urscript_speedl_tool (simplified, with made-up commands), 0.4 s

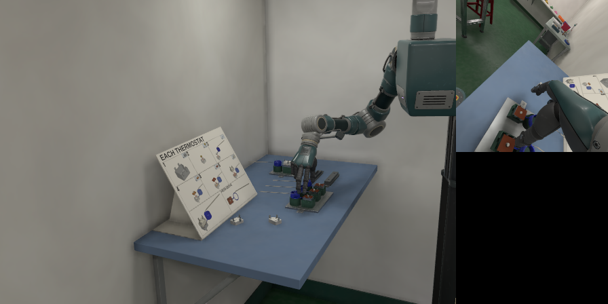R 255 555 1514, -2 100 2, -48 1 -88, 96, tips 15 -12 123, 24 104 125, 6 105 125, -10 40 66, -21 39 59. Base. Camera 642, -1 27 96, 100 5 0

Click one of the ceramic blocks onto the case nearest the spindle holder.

speedl(in_tool([-0.095, -0.093, -0.012, 0.01, -0.04, 0.28]), a=5)
rq_move(86)
set_thumb([-0.002, 0.048, 0.001])
set_index([-0.001, -0.038, 0.001])
set_middle([0.000, -0.044, 0.000])
set_ring([0.000, 0.000, 0.000])
set_little([0.000, 0.000, 0.000])
set_base([0.000, 0.000, 0.000])
